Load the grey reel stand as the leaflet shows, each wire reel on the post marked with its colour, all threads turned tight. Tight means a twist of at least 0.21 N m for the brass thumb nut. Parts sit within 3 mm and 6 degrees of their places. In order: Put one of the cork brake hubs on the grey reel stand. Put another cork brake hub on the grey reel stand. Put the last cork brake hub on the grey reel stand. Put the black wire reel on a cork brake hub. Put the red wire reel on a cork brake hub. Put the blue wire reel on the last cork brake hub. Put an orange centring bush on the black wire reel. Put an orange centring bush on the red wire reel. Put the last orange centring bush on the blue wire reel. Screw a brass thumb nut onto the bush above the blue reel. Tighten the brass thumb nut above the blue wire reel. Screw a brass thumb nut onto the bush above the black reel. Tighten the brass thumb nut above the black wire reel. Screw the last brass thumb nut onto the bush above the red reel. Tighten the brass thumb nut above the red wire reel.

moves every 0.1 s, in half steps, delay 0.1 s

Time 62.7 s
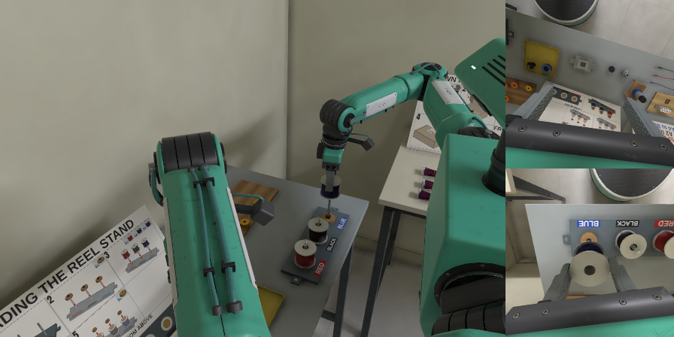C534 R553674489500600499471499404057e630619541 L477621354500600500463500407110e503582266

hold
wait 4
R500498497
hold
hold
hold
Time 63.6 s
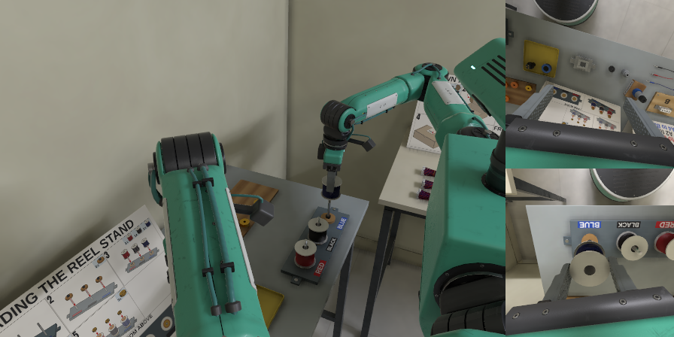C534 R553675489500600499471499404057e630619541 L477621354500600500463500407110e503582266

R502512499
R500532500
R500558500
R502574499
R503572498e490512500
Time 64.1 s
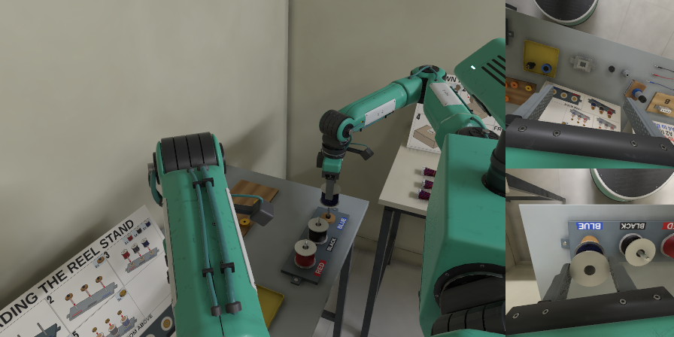C534 R552686489500600499471499404057e629622541 L477621354500600500463500407110e503582266

R503556500501500502500
R503534500
R502518499
R502510499
R502508499
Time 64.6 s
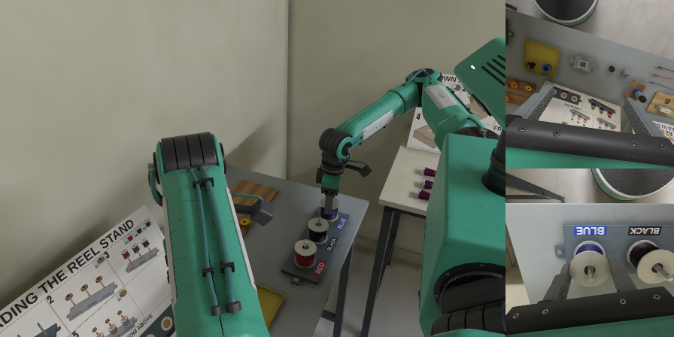C534 R553695489500600500471500404057e628623541 L477621354500600500463500407110e503582266

hold
hold
hold
R502498499500500500515
hold
hold
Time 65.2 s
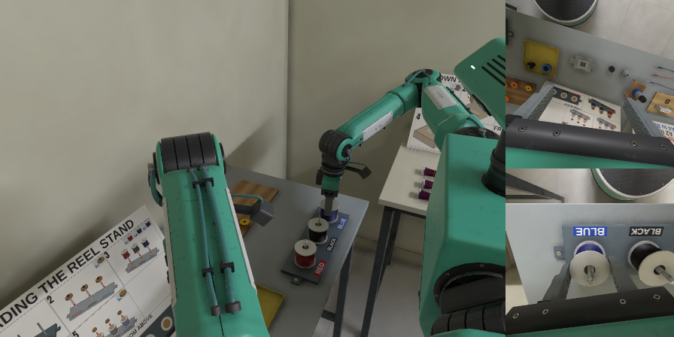C534 R553696489500600500471500404072e627624541 L477621354500600500463500407110e503582266

hold
R502488499
R502472499
R484454495
R457446490
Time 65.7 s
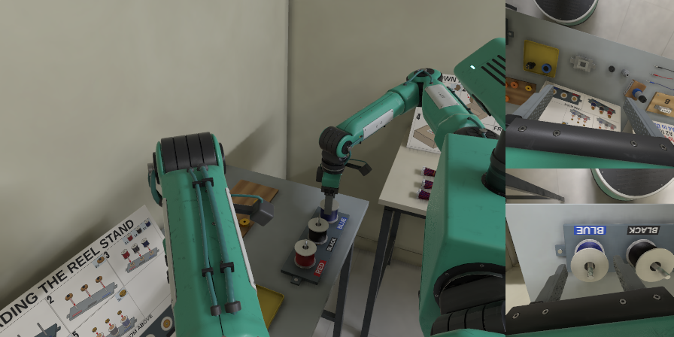C534 R551691489499600500471500404072e627623541 L477621354500600500463500407110e503582266

R428456485
R408480480e392480495
R397498479500500500474
R396502480
R397502479
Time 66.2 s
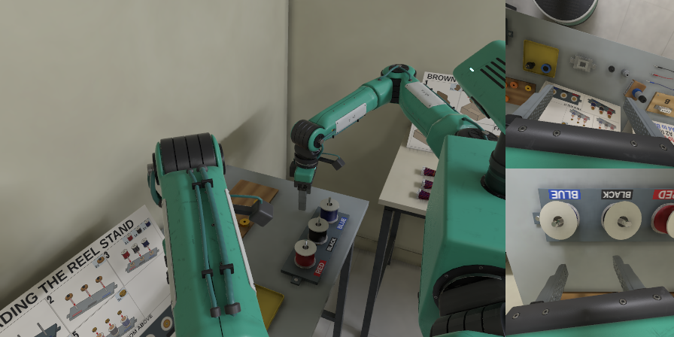C534 R527686485500600500471500404049e601619539 L477621354500600500463500407110e503583266

R400504479
R398506480
R397504482e407500466
R397504482e408500460
R397504482e407500453
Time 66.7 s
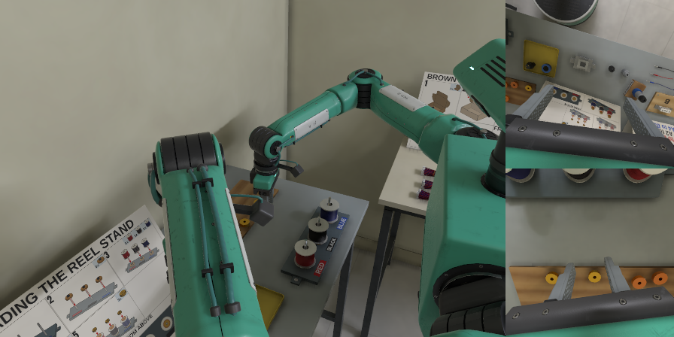C534 R500687480500600500471500404046e575619531 L477621354500600500463500407110e503582266

R397506482
R397504482
R398504480
R397506482501502502500
R400506482
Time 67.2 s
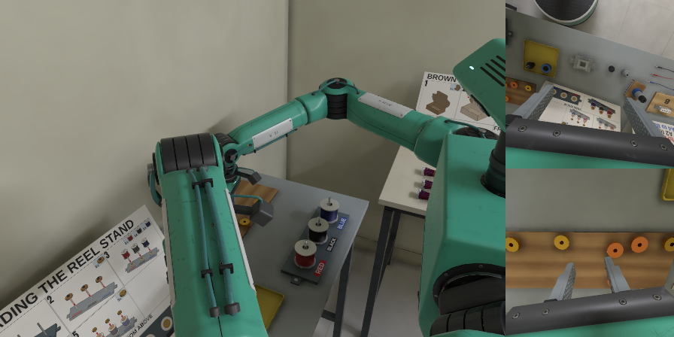C534 R471689475501600500470500405046e553621516 L477621354500600500463500407110e503582266

R404508484
R422512488
R447518493500500503500
R473516498
R491508502
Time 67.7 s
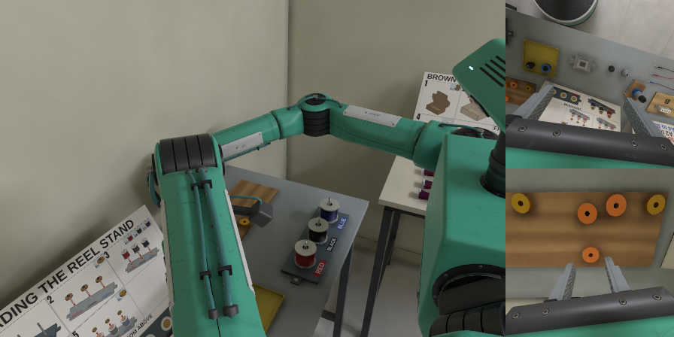C534 R453693472500600500470500405046e540625502 L477621354500600500463500407110e503582266

hold
hold
hold
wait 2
R504498502
hold
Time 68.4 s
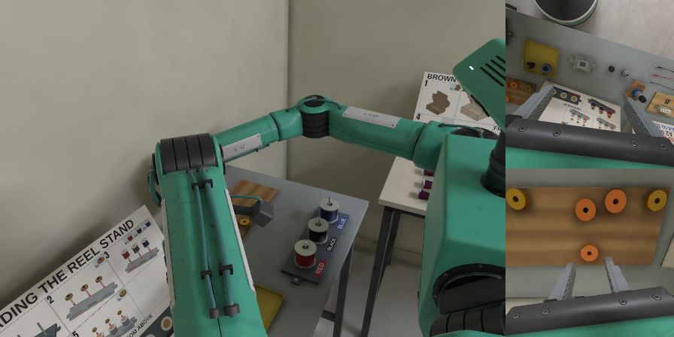C534 R453693472500600500470500405046e540625502 L477621354500600500463500407110e503582266

R502498503
hold
hold
R504512499
R504526499
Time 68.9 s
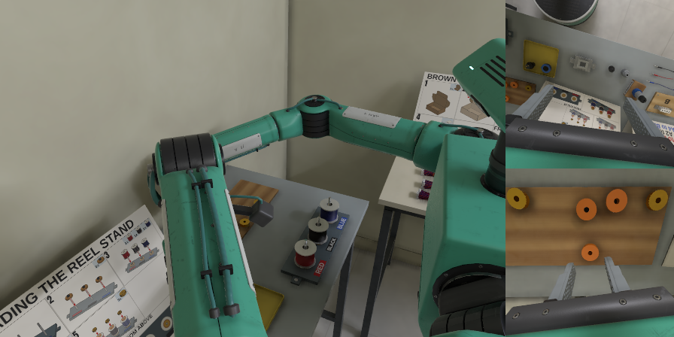C534 R453694472500600500470500405046e540625502 L477621354500600500463500407110e503582266

R503542500
R501550502
R503546500
R503532500
R503516500
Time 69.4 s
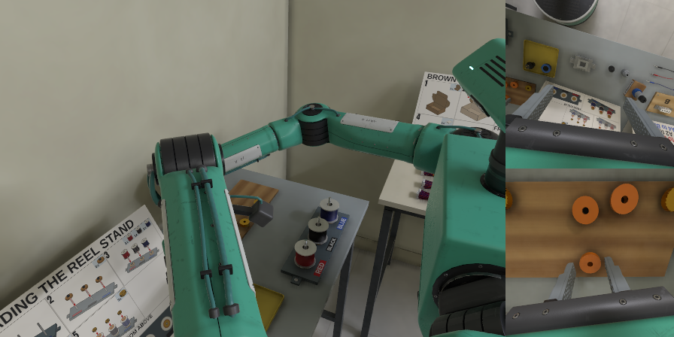C534 R453705472500600500470500405046e539631501 L477621354500600500463500407110e503582266

R503506500
hold
hold
R503498500500500500474
hold
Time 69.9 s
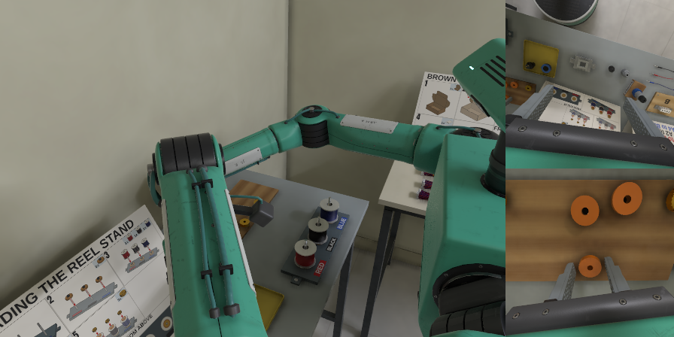C534 R453706472500600500470500405041e539632501 L477621354500600500463500407110e503582266

hold
hold
R503494500
R503478500
R506458501
R518432501
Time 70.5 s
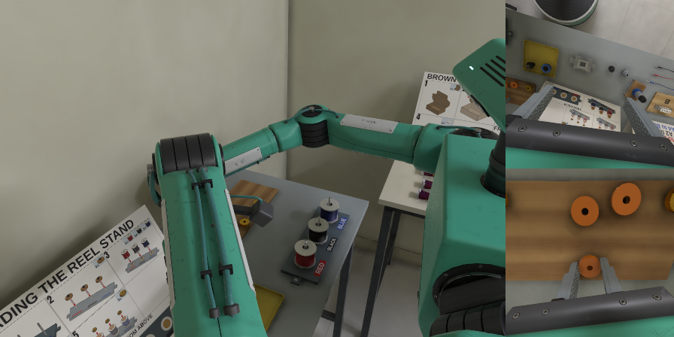C534 R453704472500600500470500405033e540630502 L477621354500600500463500407110e503582266

R540418499
R570428499e541454549 Le495500507
R594454497
R609474496
R613482495
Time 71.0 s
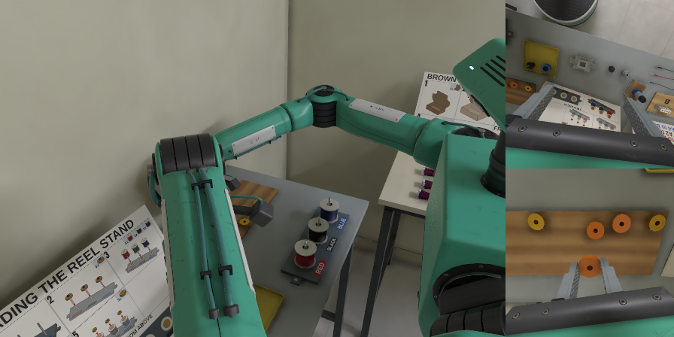C534 R469688471499600500470500405033e553620516 L477621354501600500463500407110e503583266

R613484495
R613486495
R613486495e567488544
R613484495e565488538
R613484495e570490537
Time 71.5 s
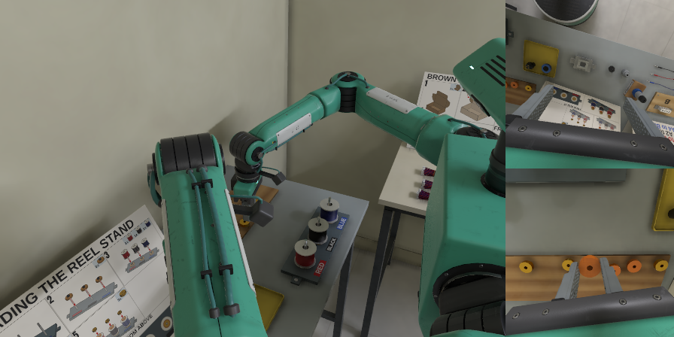C534 R498684470499600500470500405033e571616529 L477621354501600500463500407110e503583266

R613486495e569496533
R615486494e573496532
R612486494e573496529
R608488495e567498521
R598492495
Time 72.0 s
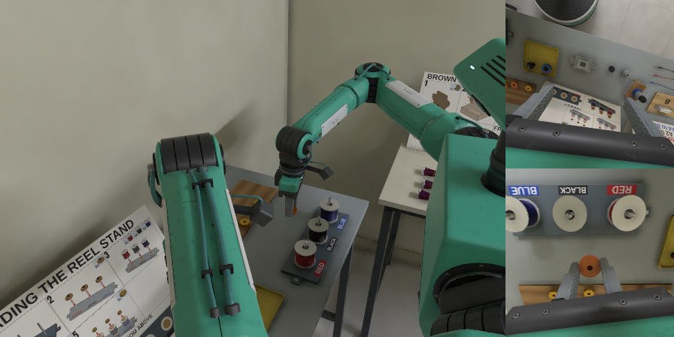C534 R527680468499600500470500405033e591615537 L477621354500600500463500407110e503583266

R575504495
R549512497
R524510499
hold
hold
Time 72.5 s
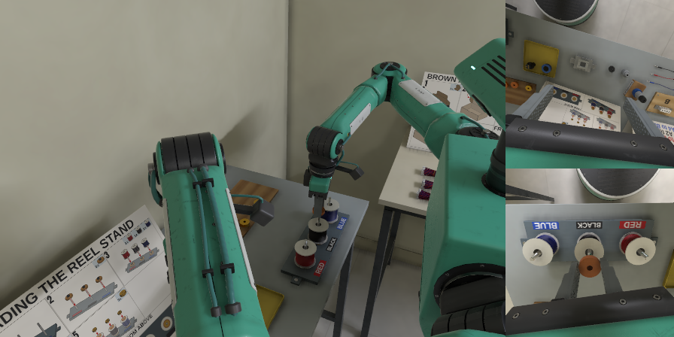C534 R541681467500600500470500405033e599616539 L477621354500600500463500407110e503583266

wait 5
R503500498
hold
hold
hold
R500504500
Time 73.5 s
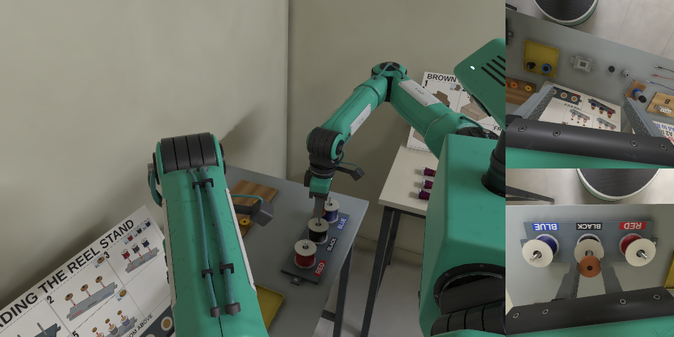C534 R541682467500600500470500405033e599616539 L477621354500600500463500407110e503583266

R501510502
R503512500
R503510500
R502508499
R502508499
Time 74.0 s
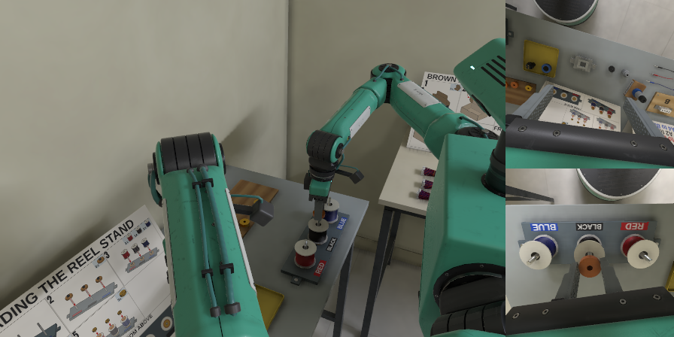C534 R541684467500600500470500405033e598618539 L477621354500600500463500407110e503583266

hold
hold
hold
R503510500
R503522500
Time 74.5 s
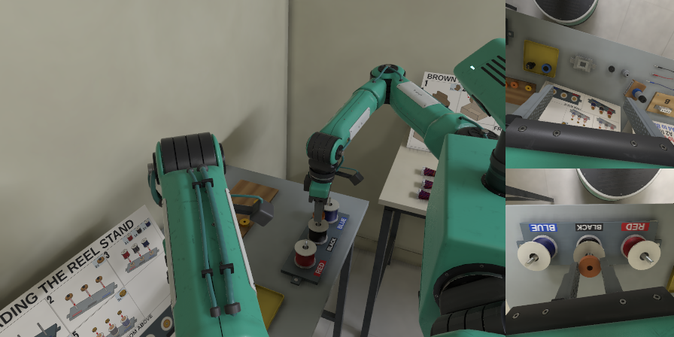C534 R541686467500600500470500405033e598619539 L477621354500600500463500407110e503583266

R503526500
R502522499
R502516499
R502512499
R502508499
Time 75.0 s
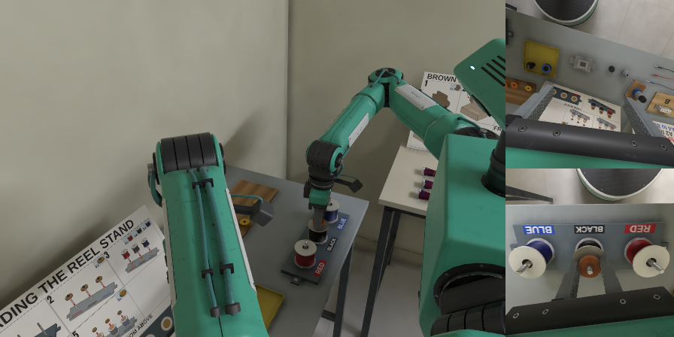C534 R541691467500600500470500405033e598621539 L477621354500600500463500407110e503583266

R502506499
hold
hold
hold
R503498500500500500516
hold
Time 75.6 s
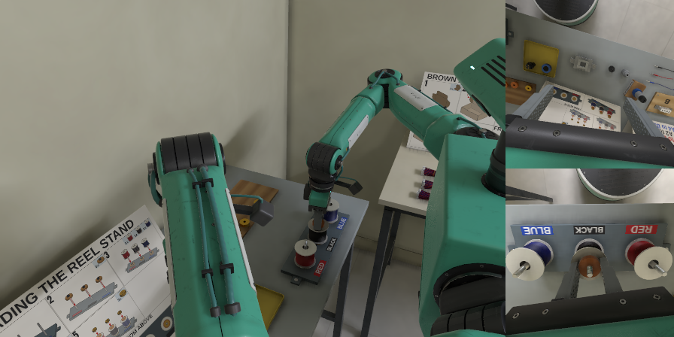C534 R541692467500600500470500405034e597622539 L477621354500600500463500407110e503583266

hold
hold
R499488498
R497470500e495480497
R475462494
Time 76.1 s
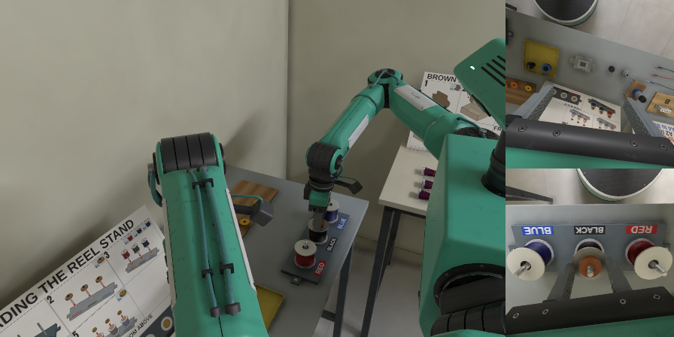C534 R541691467500600500470500405049e597620539 L477621354500600500463500407110e503583266

R441470486
R409484477500506500497
R393498477500516500500
R392504475500526500500
R395506476500532500500e412502459
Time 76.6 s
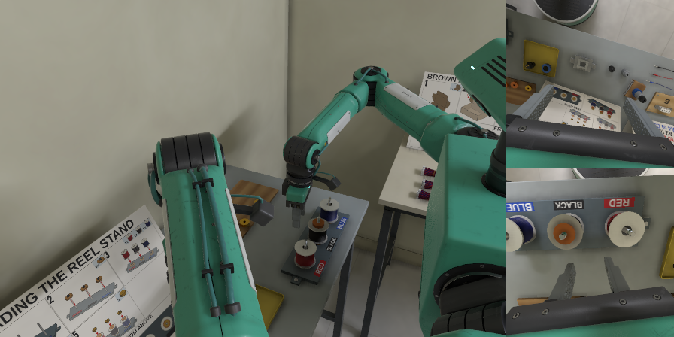C534 R520686463500600500463500407046e577618532 L477621354500600500463500407110e503583266

R395506476500536503500e416500454
R393508477500536503500e422504452
R392508478501538502500e420508446 Le500498503
R392508478500538500500e420512440
R396508477500536503500e428510440
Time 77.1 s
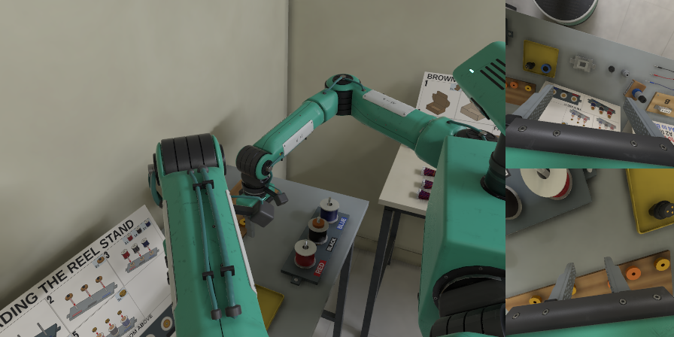C534 R491688457501600500435501424046e556619518 L477621354500600500463500407110e503582266

R399512478500534503500
R415514482500526503500
R440520488
R469518496501504502500
R490508500
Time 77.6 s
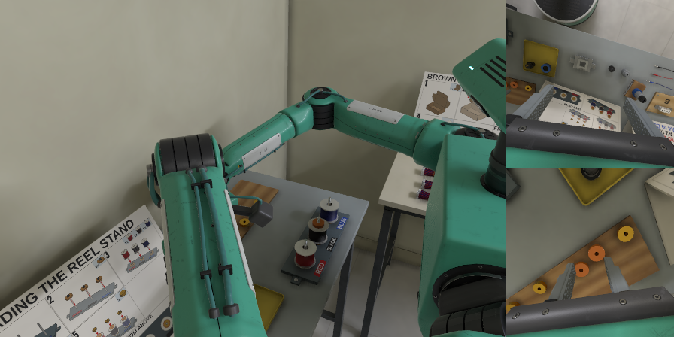C534 R469693452500600500420500440046e543623506 L477621354500600500463500407110e503582266

hold
hold
hold
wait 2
R502498503
hold
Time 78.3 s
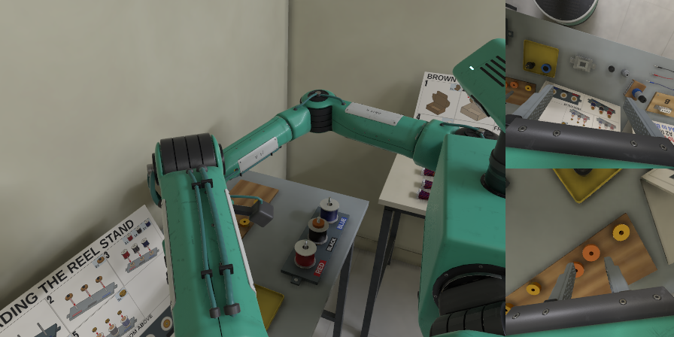C534 R469693452500600500420500440046e543623506 L477621354500600500463500407110e504582266

hold
hold
R502510499
R500524497
R499542498
R499552498
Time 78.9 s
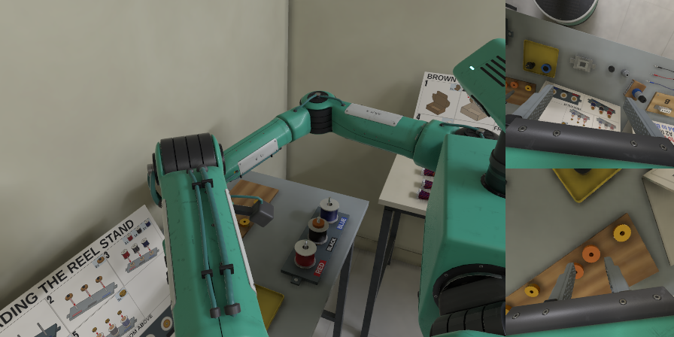C534 R468697452500600500420500440046e542625505 L477621354500600500463500407110e504582266

R502548499
R503534500
R503518500
R503506500
hold
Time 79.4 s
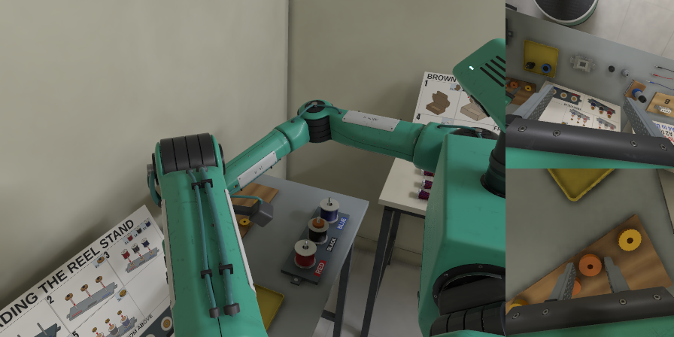C534 R468706452500600500420500440046e542630504 L477621354500600500463500407110e504582266

hold
R501498502498500501475
hold
R503498500500500500500
hold
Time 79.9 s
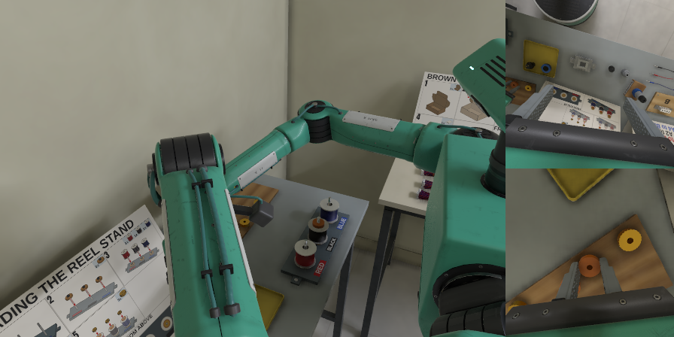C534 R468706452500600500420500440032e542630504 L477621354500600500463500407110e504582266

R503494500
R501480502
R504460502
R517434499500496500500
R536418497500488500500
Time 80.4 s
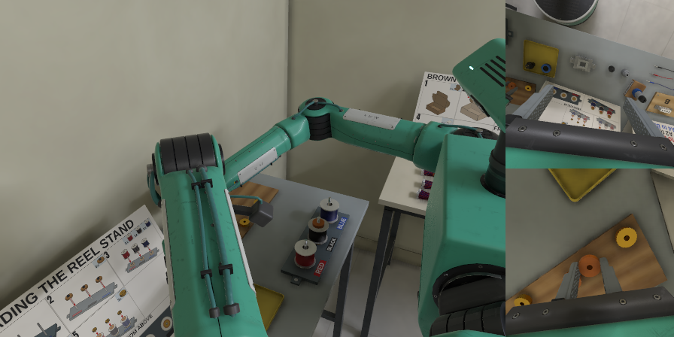C534 R469699452500600500421500439032e543626506 L477621354501600500463500407110e504582266

R565426495500480500500
R588448492500472500500e539464540
R602466491499468498500
R607474490499466498500
R607478490500466497500
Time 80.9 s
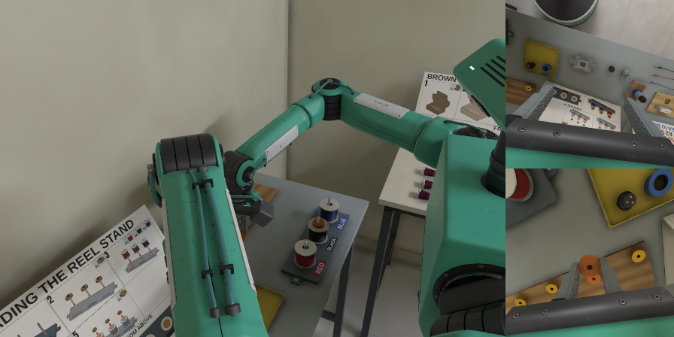C534 R491686450499600500438499421032e554617517 L477621354500600500463500407110e504582266

R609480491500466497500
R608480489499468498500
R608480489500468500500
R604482490502470499500e538484523
R595488492500474497500
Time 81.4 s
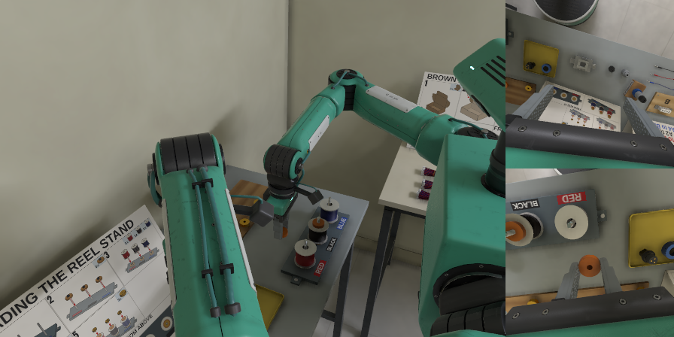C534 R518680447499600500464500407032e566614525 L477621354500600500463500407110e503583266

R572500492499484498500
R548508496
R524508499
R510502500
hold
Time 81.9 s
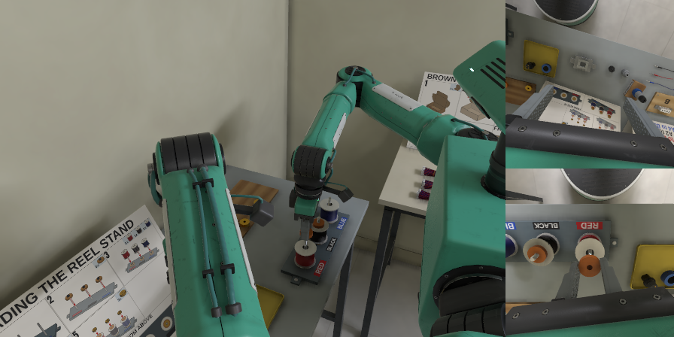C534 R529681446500600500470500405032e570615528 L477621354500600500463500407110e503583266

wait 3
R500506500
R500512500
R502514499
R502510499
R502508499
